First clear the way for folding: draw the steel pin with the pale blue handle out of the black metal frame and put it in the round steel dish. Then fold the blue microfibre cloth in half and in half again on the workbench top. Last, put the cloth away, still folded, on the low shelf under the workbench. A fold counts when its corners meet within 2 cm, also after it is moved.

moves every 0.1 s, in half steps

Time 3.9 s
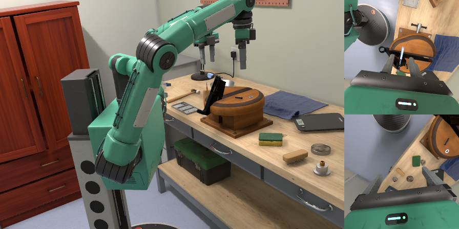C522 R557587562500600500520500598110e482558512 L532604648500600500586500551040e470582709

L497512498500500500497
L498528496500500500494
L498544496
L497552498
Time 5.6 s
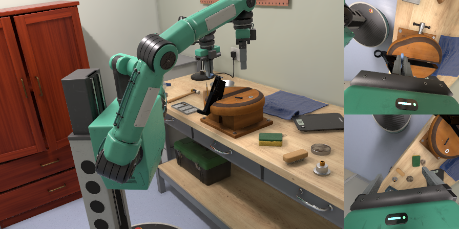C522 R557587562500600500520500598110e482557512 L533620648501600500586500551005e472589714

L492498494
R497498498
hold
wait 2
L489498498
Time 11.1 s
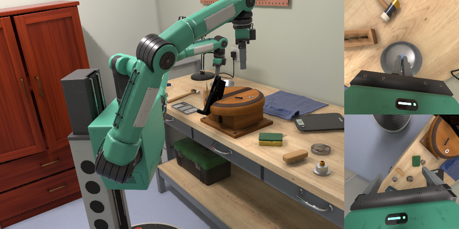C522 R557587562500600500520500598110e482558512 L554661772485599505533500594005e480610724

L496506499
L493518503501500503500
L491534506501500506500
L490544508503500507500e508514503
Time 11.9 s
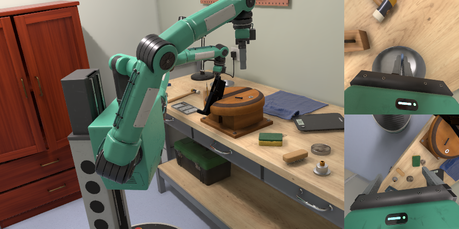C522 R557587562500600500520500598110e482558512 L552674774480598507533500594005e480614726

L497512498
L497508498
hold
hold
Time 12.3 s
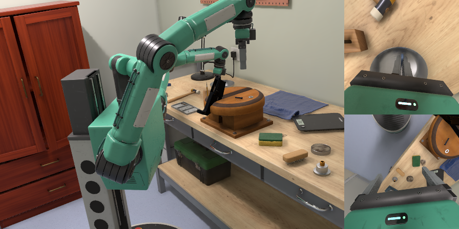C522 R557587562500600500520500598110e482558512 L552676774481598507533500594005e480615726

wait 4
L497496498
hold
hold
hold
L498496499500500500510
L498496499500500500508
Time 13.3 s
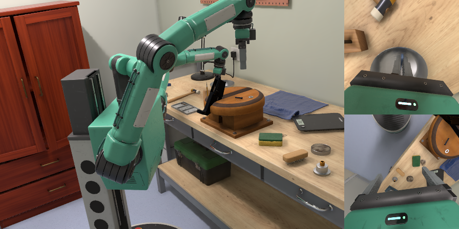C522 R557587562500600500520500598110e482558512 L552676774481598507533500594015e480615726

hold
hold
L497498498500500500513
hold
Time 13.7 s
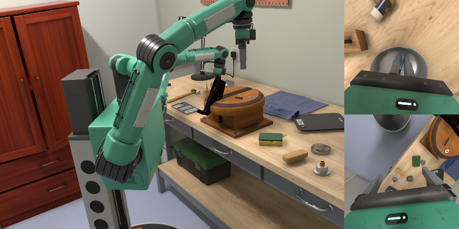C522 R557587562500600500520500598110e482558512 L552676774480598507533500594017e480615726

hold
hold
hold
hold
R497494498 L497492498
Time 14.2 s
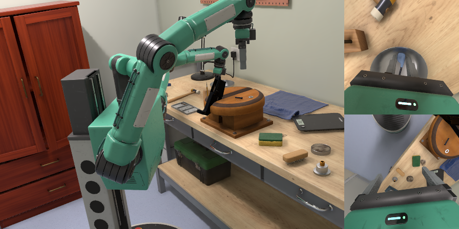C522 R557587562500600500520500598110e482558512 L552676774480598507533500594026e480615726

R497484498e502484504 L497482498e504486501
R497468498e503466502 L497466498e504470501
R497454498e505458503 L497452498e504458501
R497446498e507460507 L497444498e506458499
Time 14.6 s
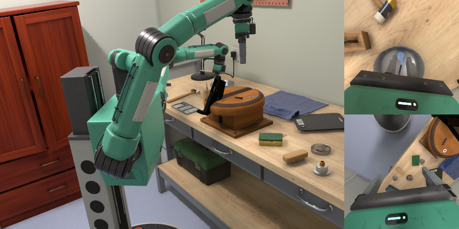C522 R557581562500600500520500598110e482552512 L551670774480598507533500594026e480609726

R497448498e507460507 L498446499e506458499
R497452498e505460506 L498452499e504460501
R497456498e504460505 L497456498e504462501
R497456498e504460505 L497454498e504462501
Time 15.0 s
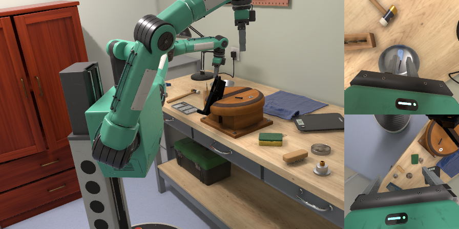C522 R557570562500600500520500598110e482542512 L552659774480598507533500594026e480599726

R497458498e505460503 L497456498e504462501
R497462498e503460502 L497460498e504464501
R498472499e502460501 L497472498e503468502
R497486498 L497486498
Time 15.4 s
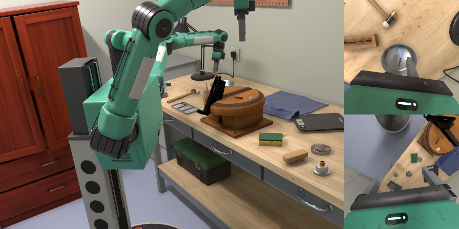C522 R557562562500600500520500598110e482533512 L552651774480598507533500594026e480591726

hold
L498496499
R498496499
hold
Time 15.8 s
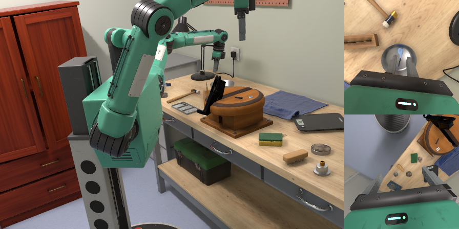C522 R557562562500600500520500598110e482532512 L552651774480598507533500594026e480590726

R496498499 L495496497
R501504503502504501500 L497498493
R504514508504508501495e521510498 L500498486
R512528518508512503500e536520486 L505500475499500497500
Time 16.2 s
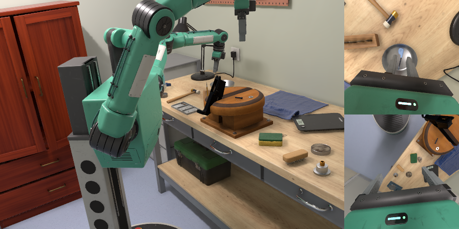C522 R558563563500600501523499597105e483533511 L552651773480598507533500594026e480590726

R519540525511518505495e544524489 L509502465
R528552534515526506500 L512504457499498497500
R532558542517530507495 L511506452498498496503
R531560543517530507500 L514506449498498496500
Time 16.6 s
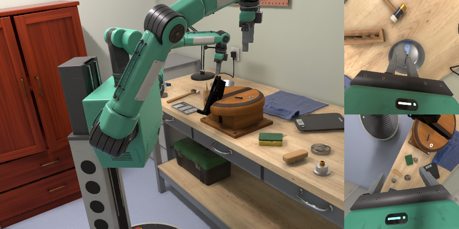C522 R564574571496599512540491591095e492538509 L555653765483598506532500595029e478589726

R531562543517530507495e535526512 L514504449498498496500
R534562543519530508500e534526514 L515504447498498496500
R533562544519530508495 L515504447
R534562543517530507500 L515506447501500496500
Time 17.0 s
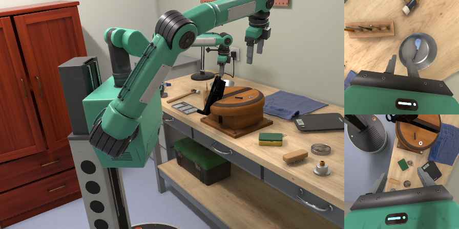C522 R571588581494596526560483578085e499543511 L559654754485599505531500595029e477588726

R535562544517530507495e546540497 L514506449499498494500e504498498
R533560544518530505500e546542497 L514504449e507498497
R534560543520530506495e538538504 L514504449498498496500
R535562544519530508500 L515506447
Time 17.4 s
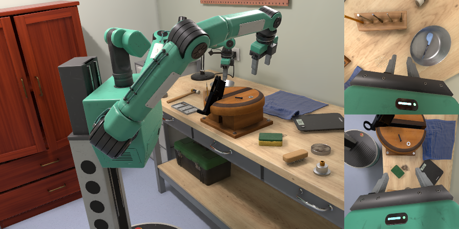C522 R579602591496592540577477560075e507551511 L562656743488599504530499596029e477587725

R535562544517532507496 L515506450498500496503
R535562544517532507500 L515508450498500496500
R535560544517530507495e540548506 L514504449499498494500
R537560542518530505500e540552506 L515504447
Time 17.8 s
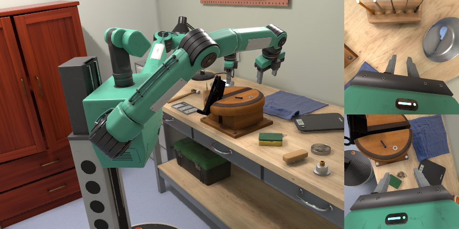C522 R588616601501586551590477537066e515559513 L566658732490599503529499596029e479588726

R538560541518530505495e533548513 L515506447498498496500
R537560542517530507500e532548517 L514508449498498496500
R535560544519532508495e537556513 L514506449
R535560541519532508500e533558515 L514506449498500496500
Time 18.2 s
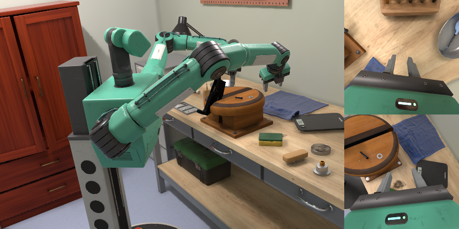C522 R596630611509579561597479512056e522570515 L570660721493600503528499596032e481589725

R539560539517530507495 L515506447499498494500
R538560541518530505500e529560525 L514504449499498494503
R537560542518530505495e529564525 L515504450
R538560541517532507500e526566530 L516504448498500496500
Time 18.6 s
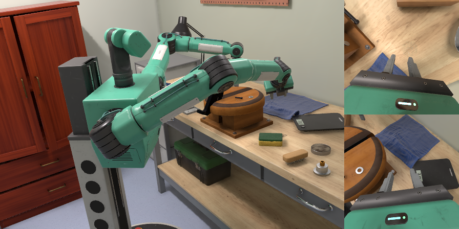C522 R605643620520571568598484488046e528582520 L573662710496600502527499596035e485590725

R538560541517532507495e523570533 L515506447498498496500
R538560541517530507500e518572537 L514506449498498496500
R538558541517530507496e516578537 L514506449498498496500
R534554535515528506500e512576535 L513504453
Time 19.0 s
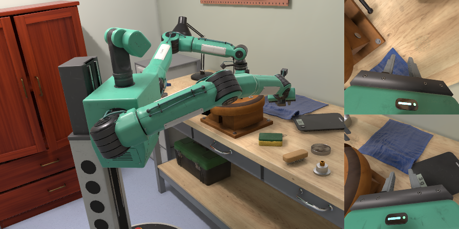C522 R614657629531564570593493464037e532596527 L577664699498600501525500597035e490589723

R528546529514524505500e506566533 L511504459499500497500
R521532519511518502500 L506500470499500497500
R511520512506512502500 L502498480499500497500
R504508505
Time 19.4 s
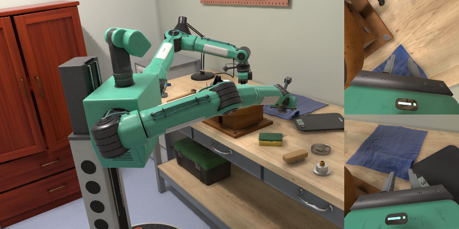C522 R619665634539559570587500451037e533606532 L579665693499600501525499597035e493587721

L498498496
R497496498501500498500
hold
hold
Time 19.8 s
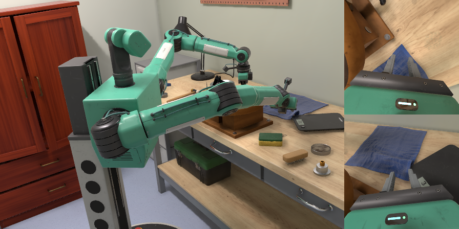C522 R619665634540559570587500451037e533606532 L579665692500600501525500597035e493587721

hold
hold
L497498501
R495496497
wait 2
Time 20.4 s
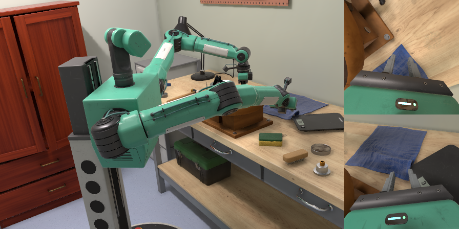C522 R619665634540559570587500451037e533606532 L579665692500600501525500597035e493587721

hold
R498502503500500500494 L497506498498498499500
R496510509503500499482 L498516499498496499500
R498520518504498498500 L498530499500496500500
R499526523505498496493 L499540497499494502500
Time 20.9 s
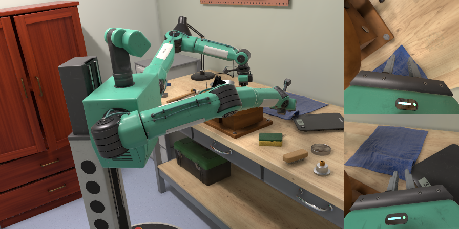C522 R619668636540558571587500451019e533609534 L579669692500600500523500597035e494588721

R497530522505498496500e501560516 L499542497497494501500
R498532518504498498500e502574508 L498536499
R499530509e500572507 L497528498500498500500e508504498
R499526504e496560509 L497522498
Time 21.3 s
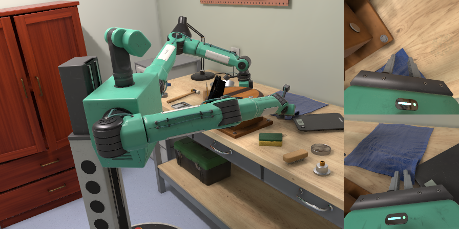C522 R619675641540555573588500453012e533622535 L580677692499600499520502598035e496591721

R499518502e494546508 L497514498
R497512501e494534505 L498506499
L498500499
hold
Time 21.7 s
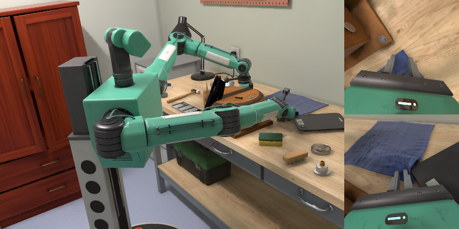C522 R620678641540555573588500452012e533628535 L580680692499600499520501598035e497591721

hold
R492500497500498500500 L497500501
R489500495500494500500
R483500493499490502500 L497500498
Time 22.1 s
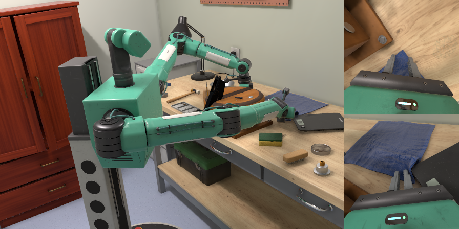C522 R619678641539555574589500454012e533628534 L580680692499600499520501598035e497591721

R480500491499486502500 L497500498
R479500488497486501500
R479500488497486501500
R478498490497484501500
